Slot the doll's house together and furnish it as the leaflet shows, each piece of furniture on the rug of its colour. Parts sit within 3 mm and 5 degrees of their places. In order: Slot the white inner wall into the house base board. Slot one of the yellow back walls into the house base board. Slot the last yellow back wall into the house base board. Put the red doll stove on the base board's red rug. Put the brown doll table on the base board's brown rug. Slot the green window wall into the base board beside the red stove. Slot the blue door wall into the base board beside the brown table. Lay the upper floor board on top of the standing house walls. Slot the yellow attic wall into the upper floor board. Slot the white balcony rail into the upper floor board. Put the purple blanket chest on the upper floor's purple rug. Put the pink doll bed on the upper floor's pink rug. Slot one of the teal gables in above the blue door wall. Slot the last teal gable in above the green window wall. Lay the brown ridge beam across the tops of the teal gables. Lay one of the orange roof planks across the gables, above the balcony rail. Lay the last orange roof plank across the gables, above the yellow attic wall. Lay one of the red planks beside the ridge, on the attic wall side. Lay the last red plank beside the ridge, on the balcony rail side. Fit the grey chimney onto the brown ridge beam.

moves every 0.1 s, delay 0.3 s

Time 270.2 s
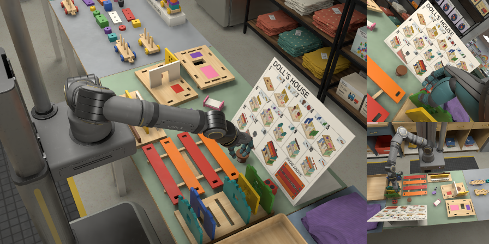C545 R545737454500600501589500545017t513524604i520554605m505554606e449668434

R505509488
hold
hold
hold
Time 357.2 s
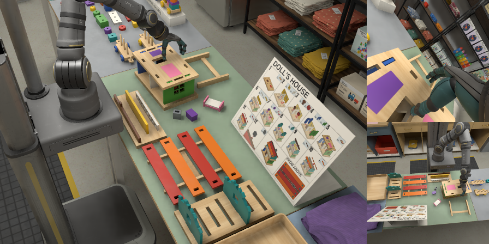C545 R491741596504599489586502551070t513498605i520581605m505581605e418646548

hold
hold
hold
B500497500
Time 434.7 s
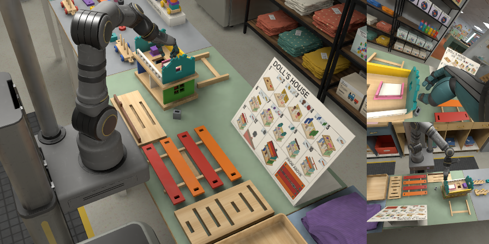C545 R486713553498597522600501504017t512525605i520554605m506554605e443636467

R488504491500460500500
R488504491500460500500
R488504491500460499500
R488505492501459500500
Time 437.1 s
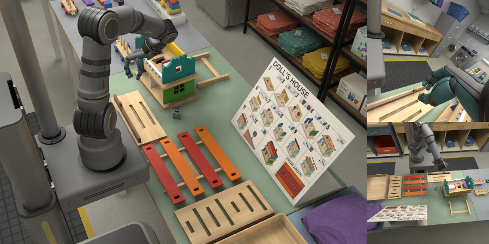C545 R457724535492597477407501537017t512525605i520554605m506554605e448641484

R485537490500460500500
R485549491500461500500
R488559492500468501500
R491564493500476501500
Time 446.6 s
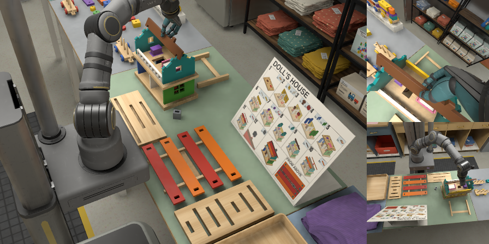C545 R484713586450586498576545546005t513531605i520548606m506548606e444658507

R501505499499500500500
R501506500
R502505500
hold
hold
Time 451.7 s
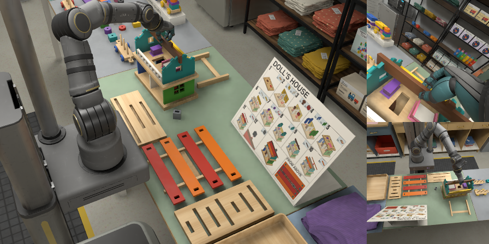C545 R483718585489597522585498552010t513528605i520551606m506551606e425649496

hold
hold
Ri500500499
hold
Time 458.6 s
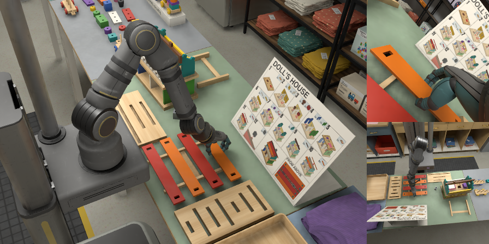C545 R531770489500600500590500545037t513515604i520564606m505564605e473655490

R500490499t500511498
R500477499
R500459500
R499445501
R499441502
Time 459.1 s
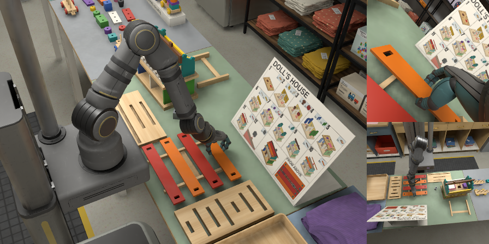C545 R531767489500600500589500545036t513515604i520564605m505564605e472652489

R499444503
R499448504
R499452505500500499500
R499455506500500498500
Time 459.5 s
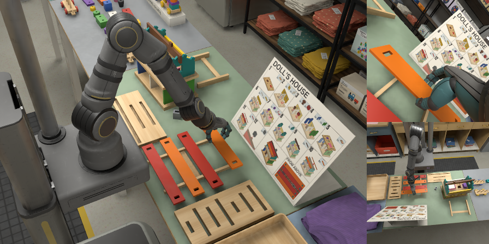C545 R530750490500600501589500545036t512514604i520563605m505564605e461641474

R498459507
R498462508501500498500
R497463509
R494456515502500498500
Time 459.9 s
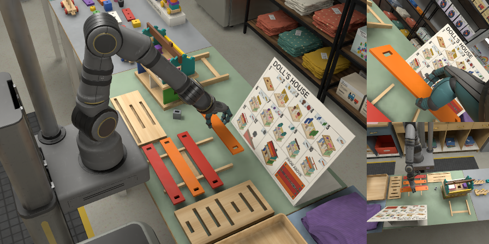C545 R529736492501600501589499545036t512514604i520563605m505564605e453637465

R491446522501500497500
R485441534502500495500
R480443546502500493500
R474454559504499492500
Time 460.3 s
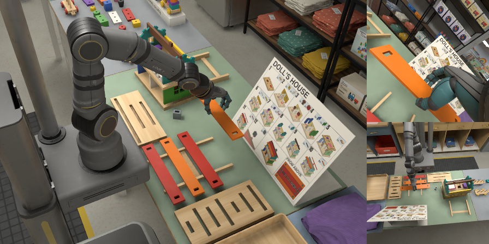C545 R527721497503600503589496546036t512514604i520563605m505564605e442635455

R470468568505499491500
R465481574505498490500
R461490576506498489500
R457495576507498489500e501500519
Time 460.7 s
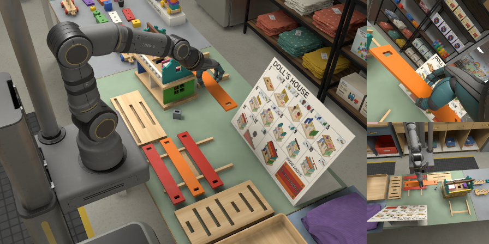C545 R520705514512599506588487546036t512514604i520563605m505564605e434635453

R453496575507497489500
R447496571508497488500
R443495567508497487500
R438495562509497487500
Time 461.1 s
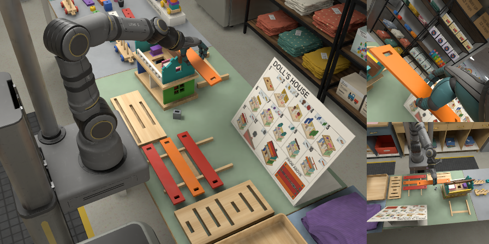C545 R508703538524597511585474546036t512514604i520563605m505564605e434635459

R434496558510497487500
R432504552510497487500
R433516548509497487500
R442532539508498489500
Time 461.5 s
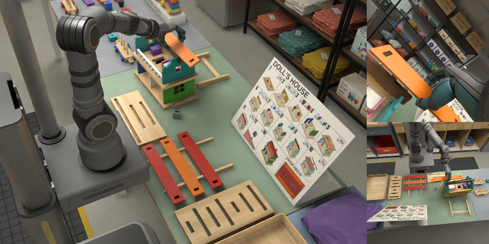C545 R489701559537591519578459546036t512514604i520563605m505564605e441635466

R455548530506498491500
R472553518
R485549509502499497500
R494535502
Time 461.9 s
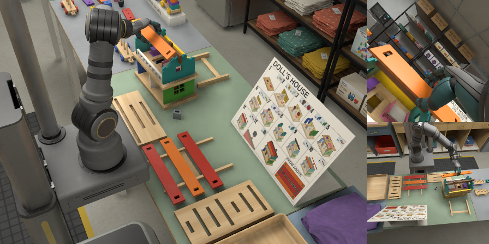C545 R471707573547584527572446544036t512514604i520563605m505564605e451639479

hold
hold
R501502499
hold
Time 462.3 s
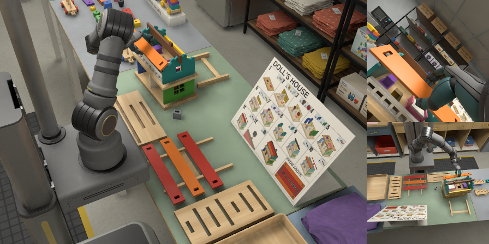C545 R466722576550582529569442543036t512514604i520563605m505564605e456649495

hold
hold
hold
R502499499
R502498498
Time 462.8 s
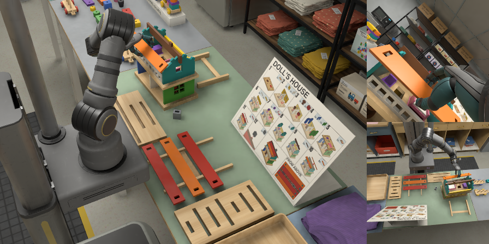C545 R465723576550582529569442543036t512514604i520563605m505564605e456650496

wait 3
R502500500
R503502500501502500500
R504503501501503499500
R504503501
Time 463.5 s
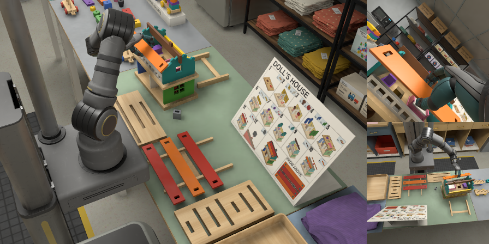C545 R466723576550582529569442543036t512514604i520563605m505564605e456650496

hold
hold
hold
hold
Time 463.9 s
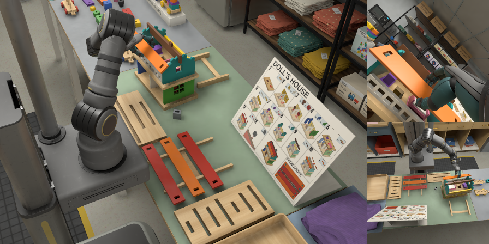C545 R467724576551581529570442541036t512514604i520563605m505564605e456651497

Rt502511499i499494499m500494498
R501500500
R502500500
R502501500
R502501500
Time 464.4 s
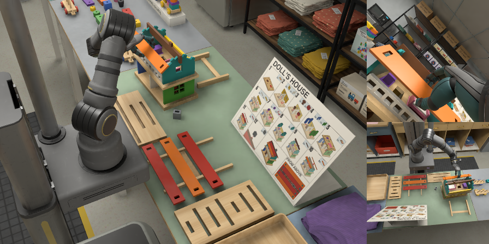C545 R467724576551581529570441541036t513514605i520563605m506563605e456651497

R503502500
R503502500
R503502500t500512498m500495499
R503502500
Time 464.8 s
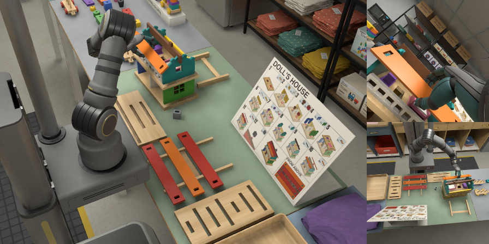C545 R467725577551581529570441541036t513514605i520563605m506563605e457651498

R503503500
R503503501
R503504501
hold
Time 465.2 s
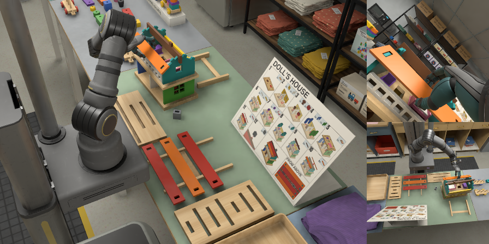C545 R468725577551581529570441541036t513514605i520563605m506563605e457652498

hold
hold
Rt501509499i499496500m500496499
Rt500503500i500499500m500499500
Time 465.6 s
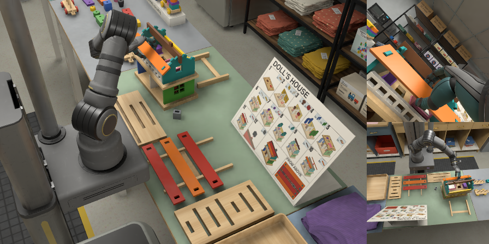C545 R468727577551581529570441541036t513514605i520563605m506563605e457653499

Rt500499500i500501500m500501500
Rt500499500i500501500m500501500
Rt500498500i500502500m500502500
Rt500498500i500502500m500502500
Rt500495500i500504500m500505500
Rt500497500i500504500
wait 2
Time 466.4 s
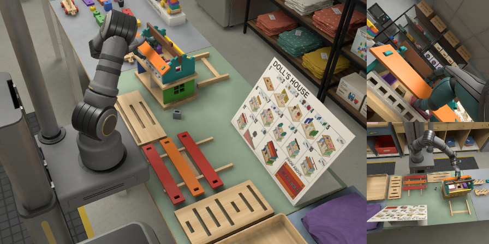C545 R468727578551581529570441541042t512511605i520566605m506566605e457653499

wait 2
R498489497
R496479496
R496472496
R498472497
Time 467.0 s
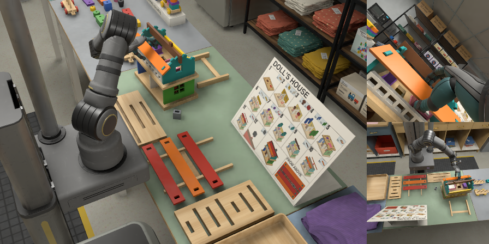C545 R468727578551581529570441541048t512509605i520569605m506570605e457652499

R500480498
hold
R501495499
hold
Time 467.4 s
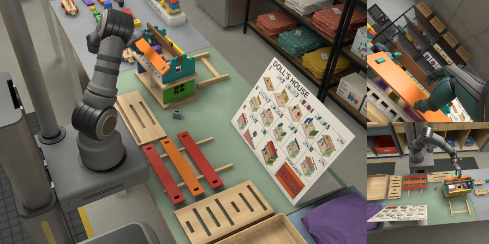C545 R467719577551581529570441541048t512509605i520569605m506570605e455649495

hold
hold
B500503500
B500513500
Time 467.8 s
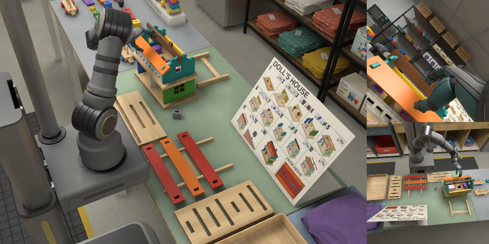C545 R467717577551581529570441541048t512509605i520569605m506570605e455648493

B500527500
B500540500
B501551500
B501558500
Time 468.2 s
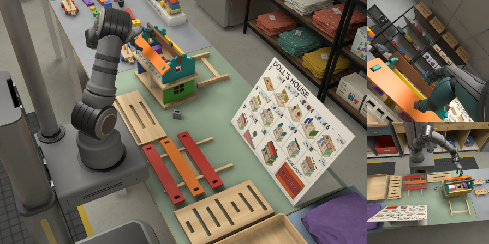C545 R466716579551581529570441541048t512509605i520569605m506570605e454648495

B501561500
B500561500
B500558500
B500551500
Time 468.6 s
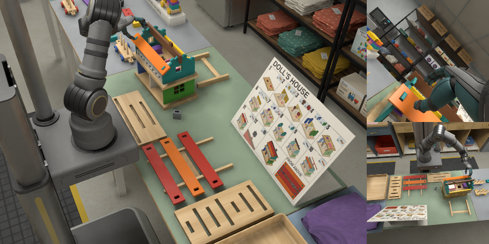C545 R454717603551581529570441541048t512509605i520569605m506570605e442648520

B501540500
B501527500
B500513500
hold
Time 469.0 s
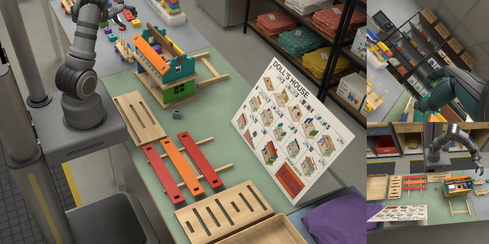C545 R444717623551581529570441541048t512509605i520569605m506570605e432647539

hold
hold
hold
hold
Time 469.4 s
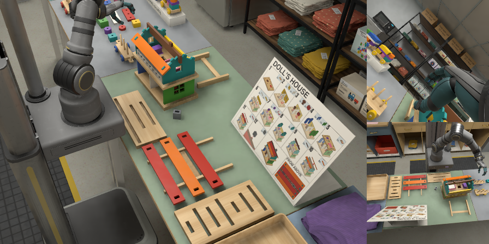C545 R443717625551581529570441541048t512509605i520569605m506570605e431647542

hold
R501488499
R501474499
R501454499
R502440497
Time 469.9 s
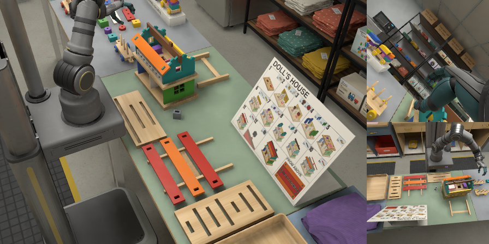C545 R443717626551581529570441541048t512509605i520569605m506570605e431647542

R511437490496503501500
R522443481492506503500t500498500i500502500m500502500
R538464468487511505500
R550485458483514507500
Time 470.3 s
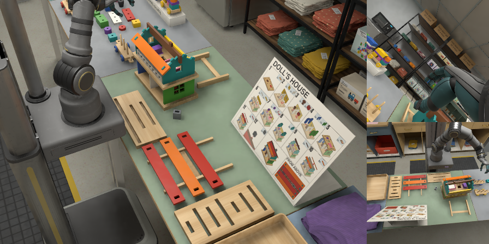C545 R443705626551581529570441541048t512509605i520569605m506570605e428643536

R558501451480516508500
R562508448478517509500
R563510447477518509500
R563510446478518510500
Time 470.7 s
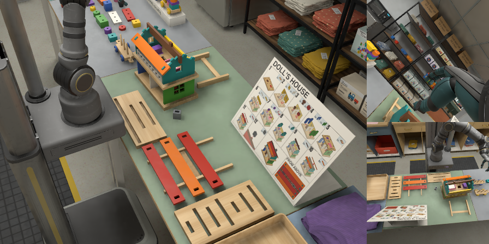C545 R453692617549586514576450540051t512507605i520571605m506571605e423638524

R560510443479517512500
R555509438480516514500
R547507432482515518500
R540506427485514522500
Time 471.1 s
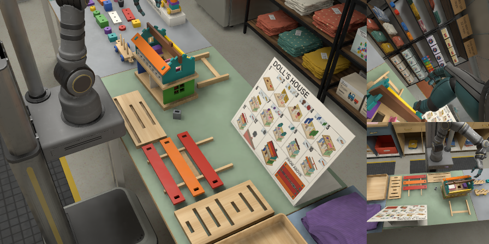C545 R472695599540590483588467535052t512507605i520571605m506572605e424637521

R535505424487513525500
R532504422489512527500
R528503420492511528500
R524500419497509528500
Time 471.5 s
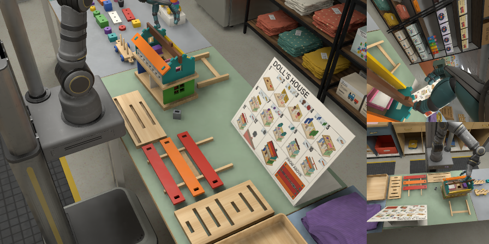C545 R488697577518589459597491523052t512507605i520571605m506572605e425636518

R518497417504506529500
R513493416510504528500
R509488415516502525500
R507483415520499520500
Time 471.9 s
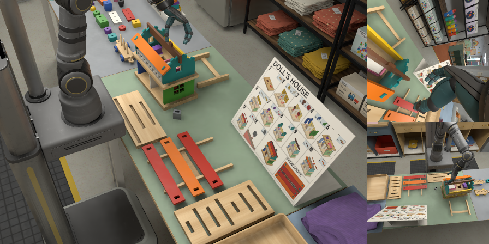C545 R496699552485585450597523510052t512507605i520571605m506572605e425636514

R505477417525496511500
R504472418528494503500
R502467420527492493500
R500462422523491485500
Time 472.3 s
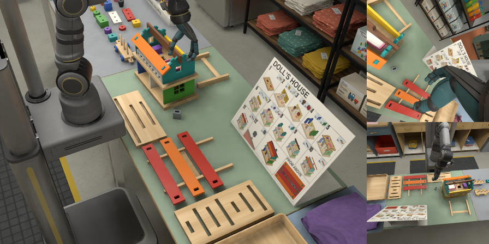C545 R499696525458583464587549512052t512507605i520571605m506572605e423635510

R498458424518491477500
R497459427513492472500
R496475434509493472500
R497498444506495475500
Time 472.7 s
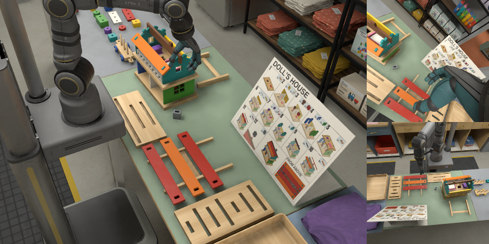C545 R500684497465593490587537534052t512507605i520571605m506572605e418635506

R498530463504497483500
R500556480
R500574493500499496500
R500581499
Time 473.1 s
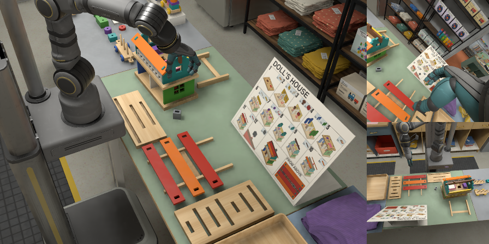C545 R499677478491600499590508543052t512507605i520571605m506572605e415635505

R500584500
R500584501
R500584501
R500584501e539508482
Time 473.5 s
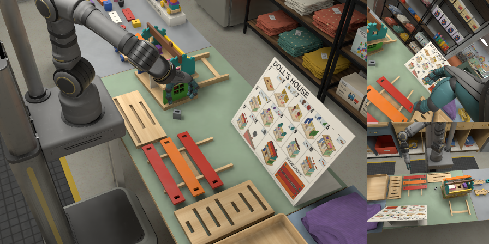C545 R500697473500600500590500544052t512507605i520571605m506572605e416635504

R499584500
R499583500
R499579500
R499573501
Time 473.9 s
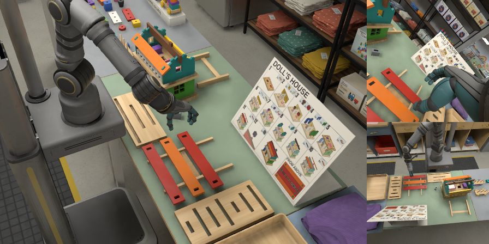C545 R500725473500600500590500545052t512507605i520571605m506572605e426636500

R499560501
R500545500
R500527500
hold
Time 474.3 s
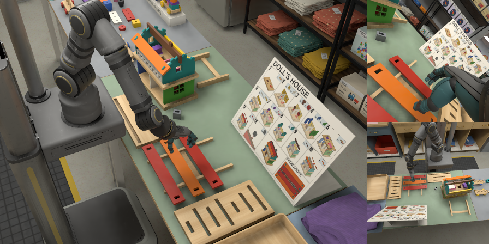C545 R499751473500600500590500544052t512507605i520571605m506572605e441642491

R500504501500500500500
R501501501
hold
hold
